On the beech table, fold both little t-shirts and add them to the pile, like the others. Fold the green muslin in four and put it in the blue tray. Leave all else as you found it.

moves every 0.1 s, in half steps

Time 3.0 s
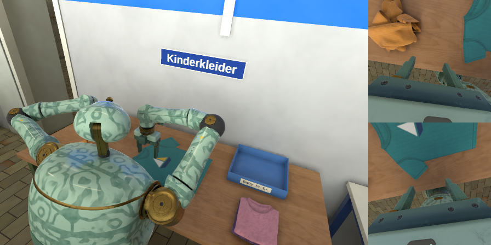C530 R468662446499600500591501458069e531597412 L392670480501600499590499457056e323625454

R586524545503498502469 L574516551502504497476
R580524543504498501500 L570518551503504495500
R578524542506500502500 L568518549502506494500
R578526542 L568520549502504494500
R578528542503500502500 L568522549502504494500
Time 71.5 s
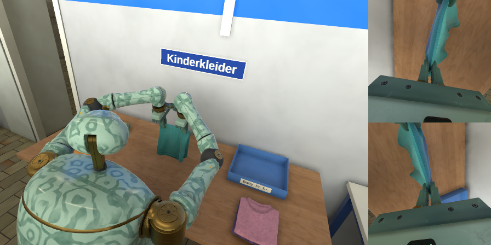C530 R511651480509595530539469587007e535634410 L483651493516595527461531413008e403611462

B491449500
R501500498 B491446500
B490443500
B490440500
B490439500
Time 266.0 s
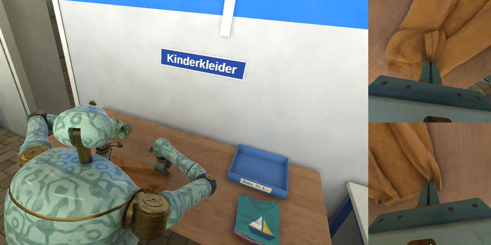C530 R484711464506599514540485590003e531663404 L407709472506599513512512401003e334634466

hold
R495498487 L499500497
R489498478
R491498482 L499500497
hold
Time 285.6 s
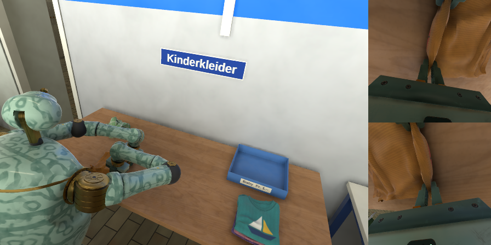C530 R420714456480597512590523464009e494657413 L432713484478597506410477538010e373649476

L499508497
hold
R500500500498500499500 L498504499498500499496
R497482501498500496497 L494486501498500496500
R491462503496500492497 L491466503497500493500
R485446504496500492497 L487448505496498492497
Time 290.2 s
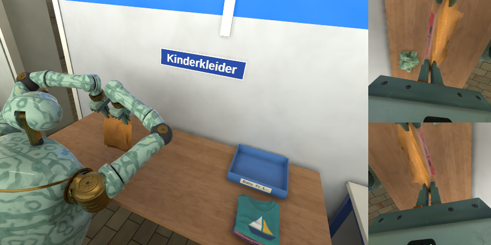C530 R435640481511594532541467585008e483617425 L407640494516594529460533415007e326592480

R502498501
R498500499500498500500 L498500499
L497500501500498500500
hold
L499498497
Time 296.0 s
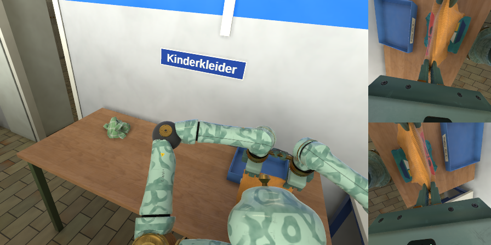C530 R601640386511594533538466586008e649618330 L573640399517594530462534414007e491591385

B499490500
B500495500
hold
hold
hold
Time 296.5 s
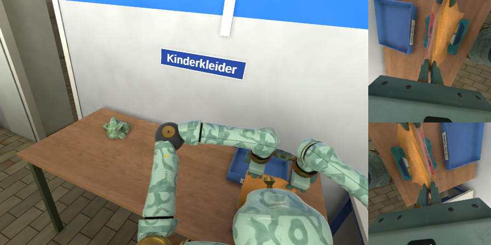C530 R603640385511594533538466586008e652618329 L575640398517594530462534414007e494591384

hold
hold
hold
hold
hold
hold
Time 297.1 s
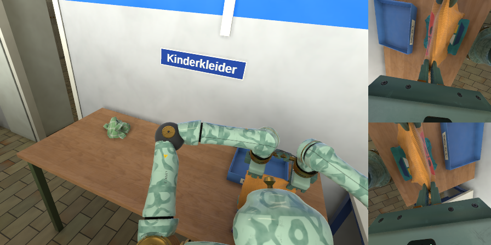C530 R603640385511594533538466586008e651618329 L575640398517594530462534414007e494591384

R519498540503500499500 L519498540501500498500
R537498579504500498500 L537500579504500498500
R546504592505500496500 L544504594505500496500
R542504587507500497500e467542533 L543504586505500496500
R536500574507500497500e462538534 L536500574507500497500
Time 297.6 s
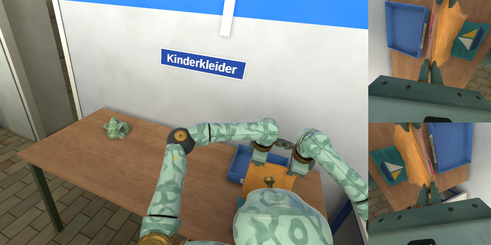C530 R612641405511593535538463585008e646625335 L584641418518593532462537415007e502598387

R534502567507500497500 L531502568507500497500
R529504559507502497500 L527506560505500496500
R525508551505502496500 L525510551505500496500
R521518544505500496500 L523518545
R519530540507500497500 L519530540506500499500
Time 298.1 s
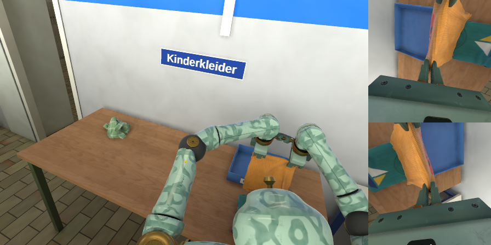C530 R619644420513592538538460584008e637630341 L591644432520592535462540416007e512605389

R514542532 L514542529504500498500
R510546521504500498500 L511548520
R501542503 L502542504
R495534487 L495532487504500498497
R487522469504500498500 L484522470
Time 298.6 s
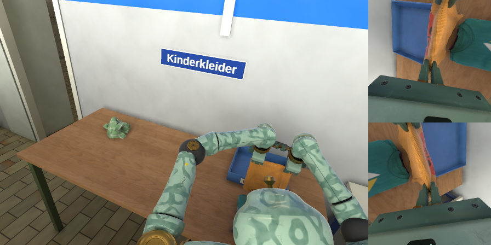C530 R620656422514591540537458583008e637639341 L592655434521590537463543418007e513611391

R479516456504500498500 L479518456504498498500e459484506
R475516444505500496500 L474514446507498497500
R474516439508500496500 L472514439508500496500
R473522440509498497500 L473520440508500496500
R473526445508498496500e529528476 L474526446509500497500
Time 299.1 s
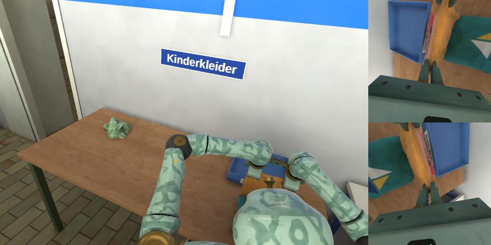C530 R614660409517587546536451580008e647645335 L586660421523587543465549420007e501608392

R476534447509500494500 L476532447511500495500
R478536448511500495500 L475536449512500494500
R478538448513500495500 L476538450512500494500
R478540451513500495500 L478540451513500495500
R480542452512500494500 L480542452513500495500
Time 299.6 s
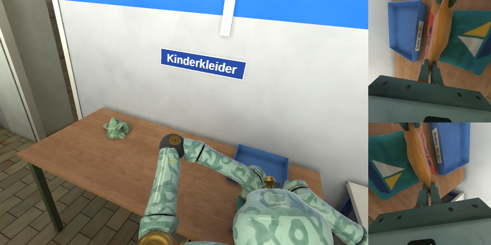C530 R608670395521580556533440573008e653654328 L580670407528580553467560427007e496608393

R480544452512500494500 L480544452513500495500
R479546454513500495500e504538483 L479546454513500495500
R480546455515500493500e499542484 L480546455513500495500
R481546457513500492500e496540485 L482544459513498495500
R483542461512500494500 L484542460513498495500
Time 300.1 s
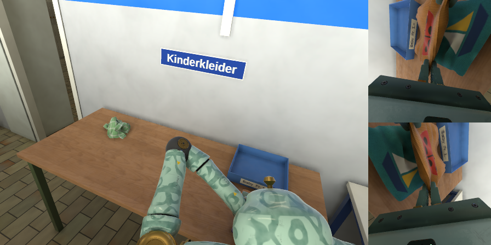C530 R602684381526570567528429564008e655663323 L574683394532570564471571436007e501611394

R485540465513500495500 L483542464513500495500
R486540468513502495500 L486540468513500495500
R488536472512502494500 L488536472513500495500
R490532476512500494500 L488532475512500494500
R494520484 L494520484
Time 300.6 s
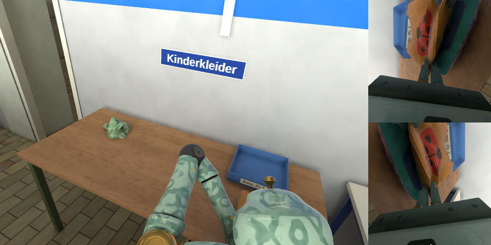C530 R599693374529561574525420555008e653673319 L571693386536561571475580445007e513618393

hold
L498500499
hold
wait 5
R497500493499500502500 L499500494499500502500
R495502489496500502500 L497502491496500502500
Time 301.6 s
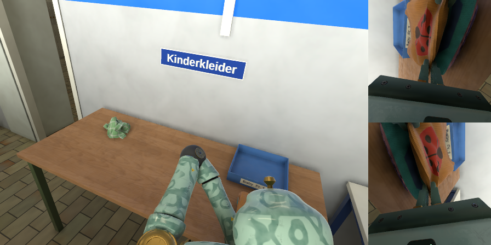C530 R599694373529561574525421556008e653674318 L571694386536561571475579444007e514619393

R495504489494500501500 L495504489494500501500
R496504492494500501500 L494504491494500501500
R496502495496500502500 L496502495496500502500
hold
hold
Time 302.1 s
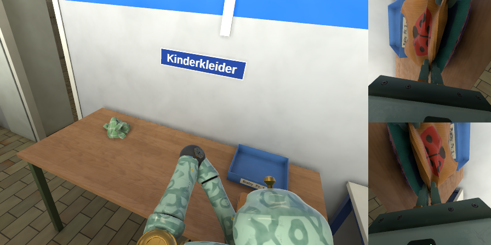C530 R598695372528564571526424559008e652675318 L570695384535564568474576441007e514619393

hold
R499498497500500500517 L499498497500500500517
R499498497497500501500 L498498496499500502500
R498498496496500502500 L498498496496500502500
R498498496496500502500 L496498495493500503500
R495496489493500503500e502488508 L495496489493500503500
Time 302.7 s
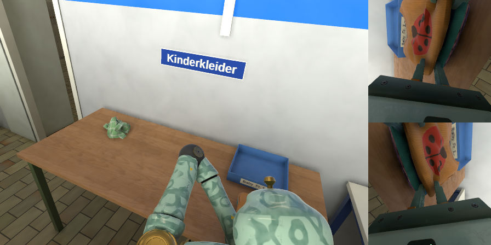C530 R598695371527567569527425561025e652675318 L570694384534567566472574439024e513618394

R493494483491500503500e503478514 L494496484491500503500
R489494478488500506500e505470518 L490494479488500506500
R488496475485500507500e505464521 L488492475485500507500
R492494477483500507500e507454522 L490492476485500507500
R493490483483500507500e510442521 L491490482483500507500
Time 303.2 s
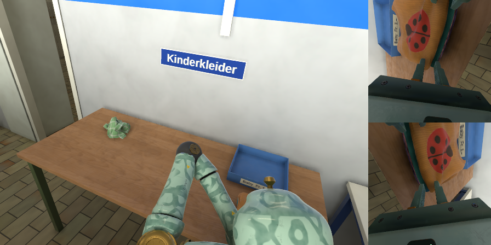C530 R595693365524576561531435569025e653667323 L567693378530576558469565431024e510615393

R495478489482500509500e511430520 L495478489482500509500
R496466495479500510500e513428516 L498466496480500508500
R498454496479500510500 L498454496479500510500
R498448499479500510500 L499448497479500510500
R502448501480500508500 L502448501482500509500
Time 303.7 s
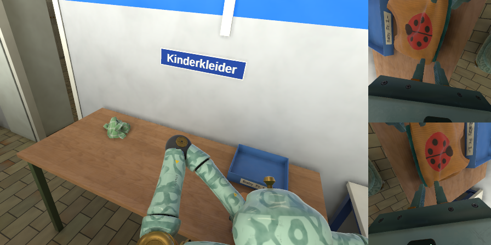C530 R595685364518586548535449579025e656648327 L566685376524586544465550421024e500608393

R504452505483500507500 L503452507483500507500
R505454513484500509500 L505454513484500509500
R506454519484500509500 L509454518485500507500
R510454524485500507500e499476502 L513454524485500507500
R514454529487500505500e495478504 L513454531487500505500
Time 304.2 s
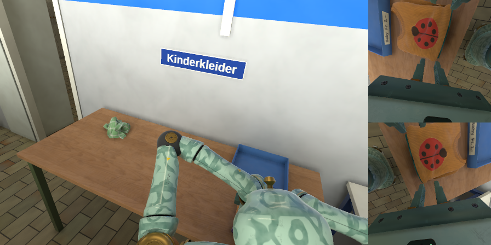C530 R596671368510594531539467586025e657639327 L568671380517594529461533414024e494603391

R518454534487500505500e494476505 L515454535487500505500
R519452540489500505500 L517454539488500506500
R521452544491500503500 L521454544489500505500
R519456543492500504500 L521456544492500504500
R511474527 L512472528496500502500
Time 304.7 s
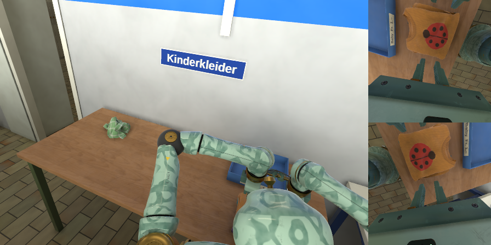C530 R601658379505598521540479589025e654631329 L573658392512598518459521411024e495602390

R506490509500500500500
hold
hold
R498500499
B500502500
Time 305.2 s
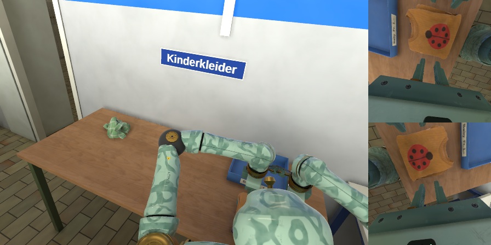C530 R602657380505598520540479589025e654630330 L574657393512598517459521411024e496602390

B501506500
B502511500
B502516500
B502521500
B503525500
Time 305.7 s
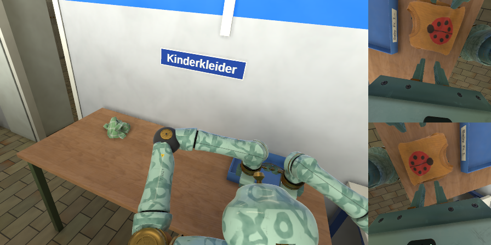C530 R596657384505598521540479589025e648631333 L568657396512598518459521411024e490602394

B504529501
B504534501
B505538500
B505542500
B506546501
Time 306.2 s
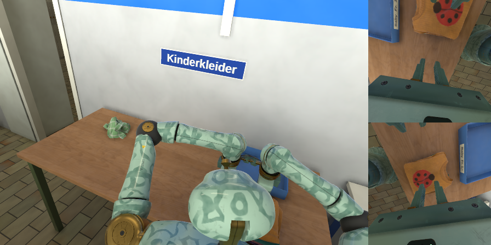C530 R579657394505598521540479589025e631630343 L551657406512598518460521411024e473602404

B506550501
B507553500
B507556500
B507560501
B508562501
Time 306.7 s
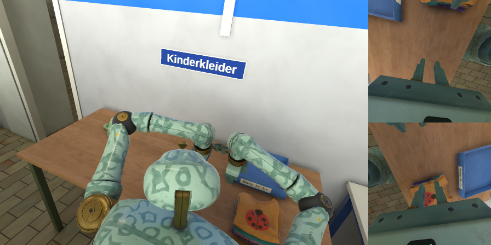C530 R554657409505598521540479589025e606631359 L526657422512598518460521411024e447602419

B508565501
B508567501
B509568500
B509570501
B509572501
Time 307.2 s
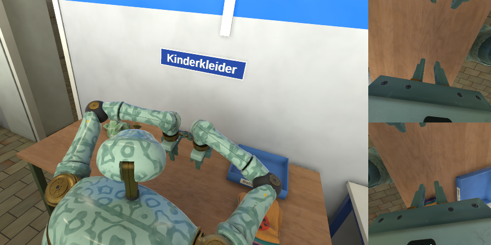C530 R522657428505598521539479590025e574630378 L494657441512598518460521411024e415602438

B509573501
B509574501
B509575501
B509575501
B510574500
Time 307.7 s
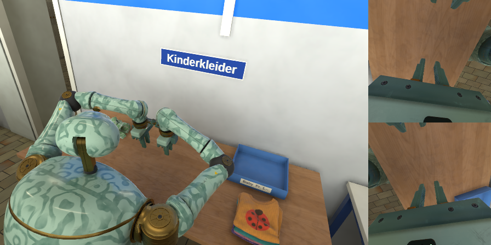C530 R486657449505598521539479590025e539631399 L458657462512598518460521411024e380602458

B510574500
B509573501
B509572501
B509571501
B508570501
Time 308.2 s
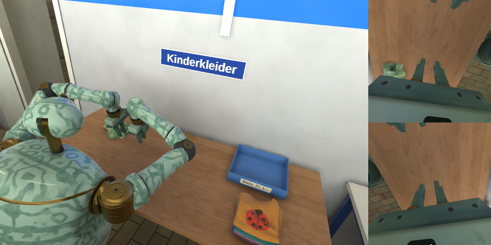C530 R451657470505598521539479590025e504630420 L423657482512598518461521410024e345602478

B508568501
B508565501
B508563501
B508560500
B507557500
